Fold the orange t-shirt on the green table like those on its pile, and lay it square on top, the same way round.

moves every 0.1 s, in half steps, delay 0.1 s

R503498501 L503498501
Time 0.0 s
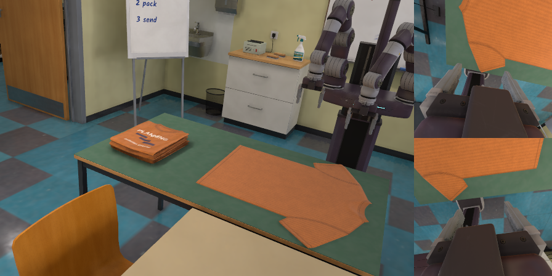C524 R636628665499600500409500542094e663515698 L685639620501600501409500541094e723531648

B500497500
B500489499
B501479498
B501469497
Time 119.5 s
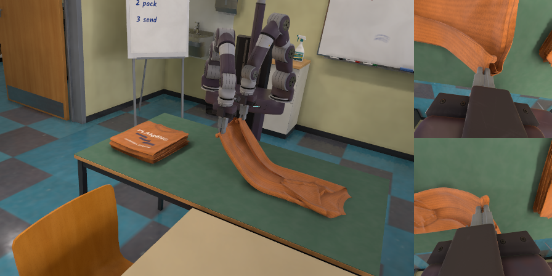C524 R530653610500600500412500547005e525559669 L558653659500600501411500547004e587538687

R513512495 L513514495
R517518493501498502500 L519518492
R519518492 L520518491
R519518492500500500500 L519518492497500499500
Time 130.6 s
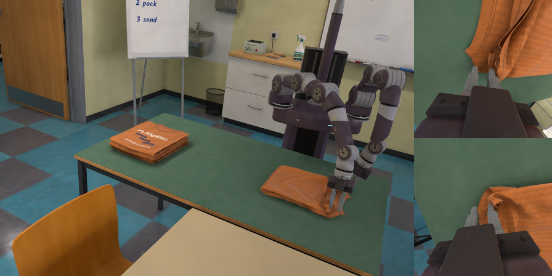C524 R649697545495596472412509547023e634596611 L677697595474596513415471545024e693573602

R513478495497500495500 L513480495
R510474497 L510476497501500497500
R506472499 L506472499
R504470498 L503472501
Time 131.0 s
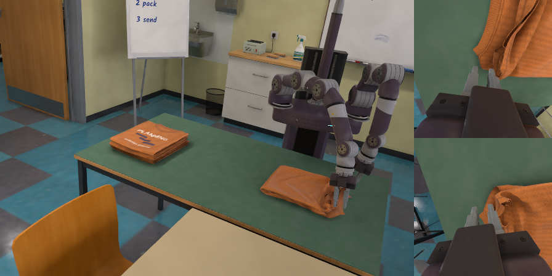C524 R652692543501595468413516546023e634592612 L680692593482598509413480546024e692568604

R501472502 L501474502
R499482503 L501482502
hold
R500498500499500498500
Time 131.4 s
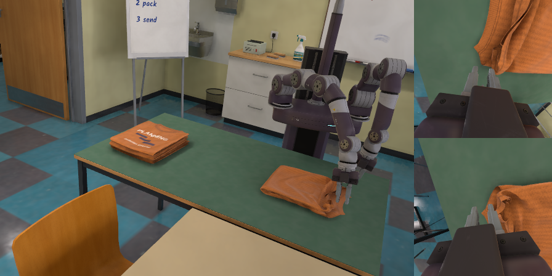C524 R653687543501595468413516546023e634589613 L681687593482598510413480546024e693563605

L497500504
hold
R496496505500500500476 L497498504499500498476
R487496509503500501500 L489496508497500499500
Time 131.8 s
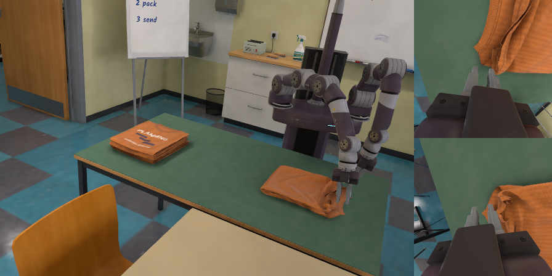C524 R653687543501595468413517546020e633589613 L681687593482598510413480546023e693563606

R478494514 L477492512496500500500
R469494519504500503500 L467490515495498498500
R466494521504500503500 L461492516494498497500
R464494522506500503500 L457492516492500498500
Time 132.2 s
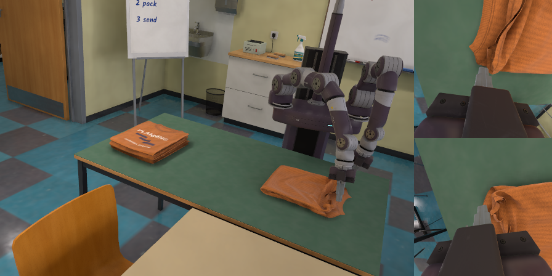C524 R649686545501595470413515546000e631586613 L677686595483598507413482546000e689562608

R462494523506500503500 L452492517492500498500
R460498524506498503500 L449494516492500498500
R462502523506498503500 L448498517492500498500
R464504522506500503500 L449502516492500498500
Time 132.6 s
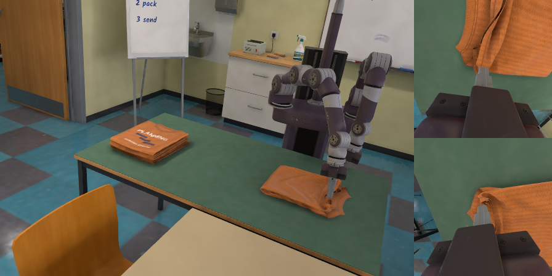C524 R641686550499596474412511546000e628582613 L667685598486599501412487546000e681561614

R467508520506500503500 L453504514492500498500
R474512519507500505500 L458510511492500498500
R479516516507500505500 L463516506490498498500
R483520511506500503500 L471520504490498498500
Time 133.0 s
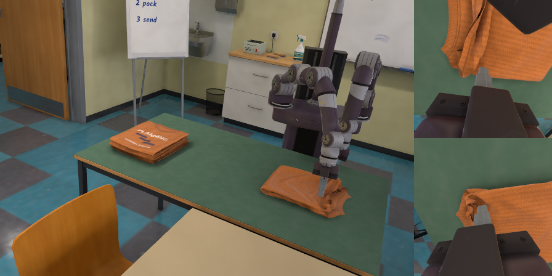C524 R634688554496598479412507546000e625581613 L656687601489599495412493547000e672562620

R487524509505500504500 L480522504492500498500
R492526506505500504500 L487524500494500497500
R498526505504500503500 L493526499494500497500
R501524502503500501500 L497526499493500499500
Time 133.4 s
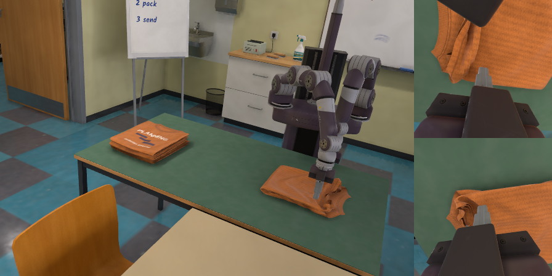C524 R631693556493598483411502546000e624586611 L652692601492599488411498546000e668568623

R504522503504500503500 L502522499
R508510498 L508512498497500499500
R512502496 L515502494
R513498495 L519498492
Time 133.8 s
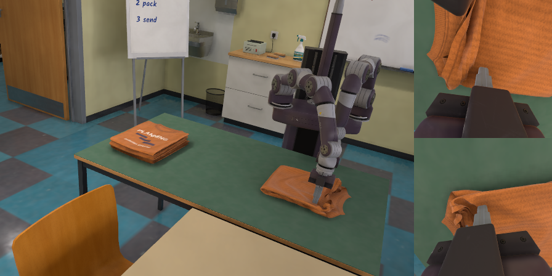C524 R632698555492599486412499547000e625590610 L652697601492599485411500546000e668574625

R515498494 L520498491
R519498492 L522498490
R520498491 L524498489
R520498491 L524500489
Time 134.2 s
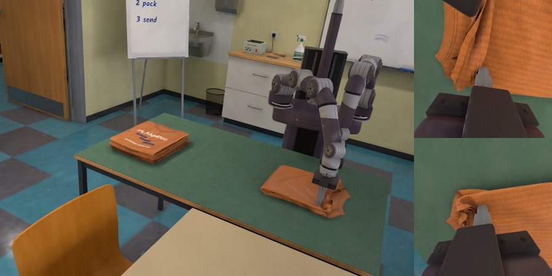C524 R635698554492599485411499547000e627592610 L656697598492599485411500546000e672574624

R520498491 L526500489
R519498492 L526498489
R518498491 L524498489
R518498491 L523498492
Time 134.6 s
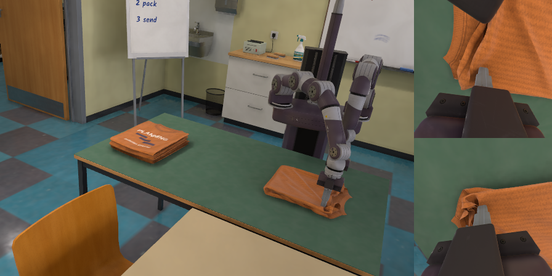C524 R640698551492599485412499547000e630596610 L662697595492599485411500546000e677574622

R517500493 L521498493
R515498494 L519500492
R512498496 L514500492
R506498499 L508498498
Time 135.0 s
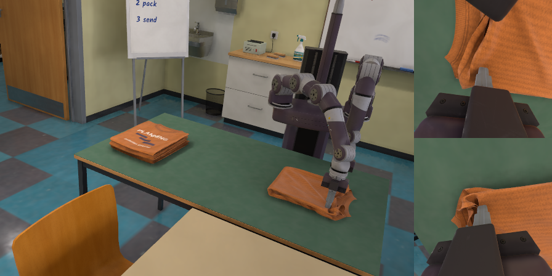C524 R644698549492599485412499547000e632598610 L667698593492599485412500547000e680574621

L503498501
hold
hold
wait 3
R502484499499500494500 L501484502497500495500
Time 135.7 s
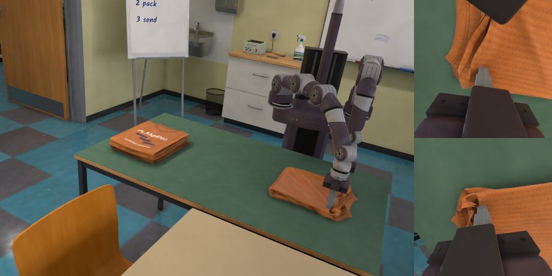C524 R644698549492599485411500547000e632598610 L667697593492599485411500546000e680574621

R504470500496498488500 L504470500497498490500
R506462499497498486500 L508464498497498486500
R512462496496500484540 L512464498498498483540
R518462491495500482540e492482502 L518464495497498481540e474464482
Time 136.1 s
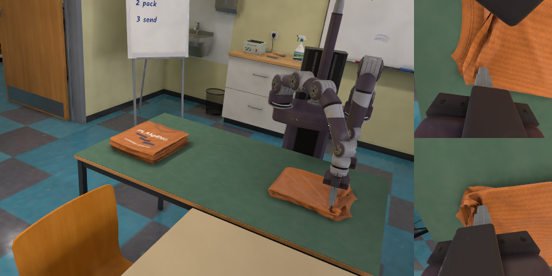C524 R646692548500599483411508546000e629591611 L669691592500598483411508546000e675566617

R522466490496498480540 L524468494495498478540
R528468489495498478529 L530472493494498476520
R532472487494498476500 L534476491494498476500
R534480486496498475500e491494491 L537482489496498475500e493496495
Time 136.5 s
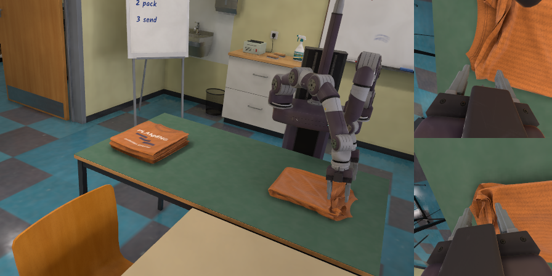C524 R651685546515597479413523544060e627588612 L674684590516596479413524544060e672560615

R537486485496498475500 L539488488496498475500
R535492486493498474500 L537492489494498476500
R533494485493498474500 L536496490493498474500
R528496485494498476500 L529498491494498476500
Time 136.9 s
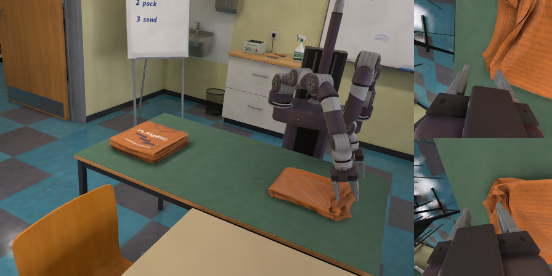C524 R658683543531592476418539542060e626588610 L682682587531592476418538542060e671561614

R524500489495498478500 L526500493495498478500
R520502494496498480500 L520502494496498480500
R514504497495498482500 L514502497495498482500
R511502499496498484500 L509502500496498484500
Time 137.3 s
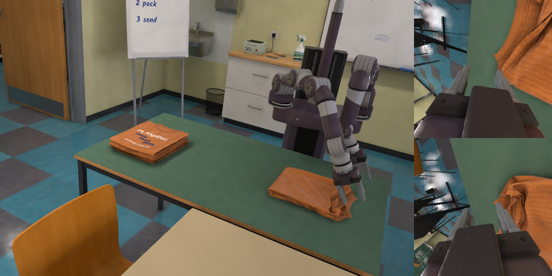C524 R664683539547584473425554539060e624593609 L688683585547584473425554539060e666566612

R504500500497498486500 L505502502495498487500
L503500501
R501498502
hold
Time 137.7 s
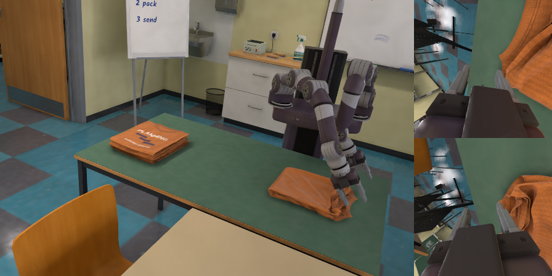C524 R665683539554580472429561537060e622594609 L689683585554579472429561536060e664569611

hold
hold
hold
B499498500
B497491500
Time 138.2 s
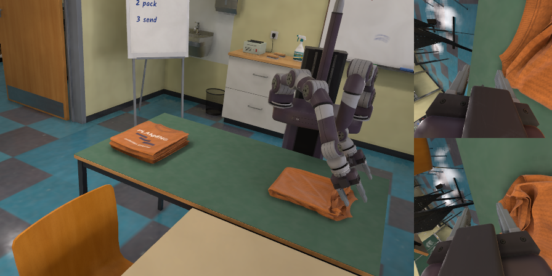C524 R665683539554580472429561537060e622594609 L689683585554579472429561536060e664569612

B494481500
B492471500
B489461499
B486453499
